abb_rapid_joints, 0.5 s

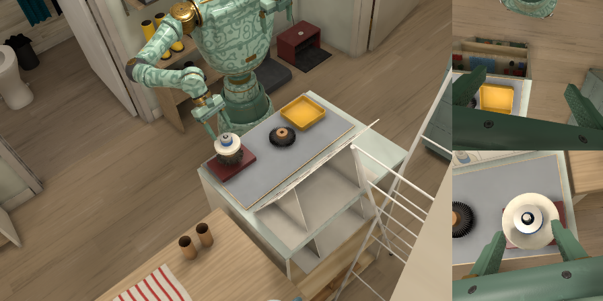R joints 78 68 -63 99 100 -86 -135, 562 -389 1076, 50 9 -86, 17 -99 0, 64. L joints 132 23 -93 119 -87 102 -118, 309 48 1188, 0 0 -100, 0 100 0, 110. Torso joints 354. Base. Camera 1481 -746 2113, -61 24 -76, 52 84 -15
T_ROB_R: MoveAbsJ [78.3,67.8,-63.2,99.3,99.7,-85.8,-134.9], vmax, fine, tool0;
T_ROB_R: g_MoveTo 64.2;
T_ROB_L: MoveAbsJ [132.1,23.2,-93.0,119.0,-87.2,101.8,-118.4], vmax, fine, tool0;
T_ROB_L: g_MoveTo 110.0;
Set_torso [353.8];
Set_base [0.0,0.0,0.0];

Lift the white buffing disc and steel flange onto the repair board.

T_ROB_R: MoveAbsJ [78.2,64.2,-63.3,94.5,98.1,-85.0,-137.0], vmax, fine, tool0;
T_ROB_L: MoveAbsJ [132.1,23.2,-93.1,118.9,-87.2,101.8,-118.5], vmax, fine, tool0;
Set_base [0.0,-0.1,0.0];
